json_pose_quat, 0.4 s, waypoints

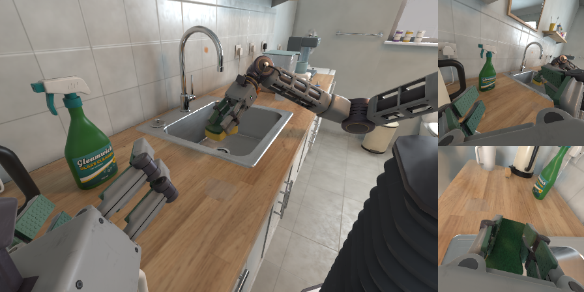R 646 -75 262, 20 79 -58, 97 -25 -1, 45. L 551 359 375, 69 -72 -7, -63 -64 44, 112. Camera 353 451 532, 42 -75 -51, -86 -50 2
{"right": {"position": [0.646, -0.075, 0.262], "rotation": [0.283, -0.704, -0.544, -0.358], "gripper": 0.045}, "left": {"position": [0.551, 0.359, 0.375], "rotation": [0.403, 0.720, -0.129, 0.549], "gripper": 0.112}}

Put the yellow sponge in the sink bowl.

{"right": {"position": [0.655, -0.108, 0.250], "rotation": [0.262, -0.720, -0.547, -0.336], "gripper": 0.044}, "left": {"rotation": [0.403, 0.720, -0.129, 0.550]}}
